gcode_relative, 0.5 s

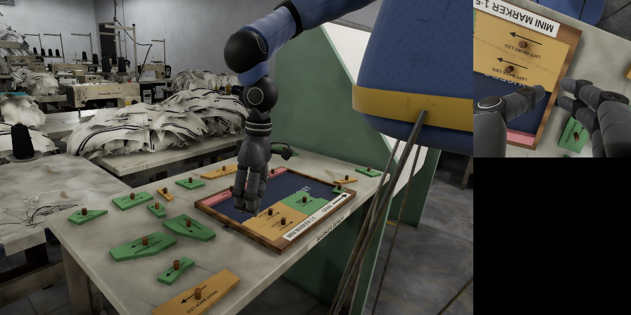R 416 -22 83, -1 1 -100, -23 97 1, 20, tips 0 -22 177, 15 20 178, -15 20 178. Base. Camera 47 505 427, 59 -73 -33, -76 -64 5

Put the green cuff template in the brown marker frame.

G91 G1 X13.9 Y111.8 Z-0.3 A-0.7 B0.0 C-6.5 S20.1
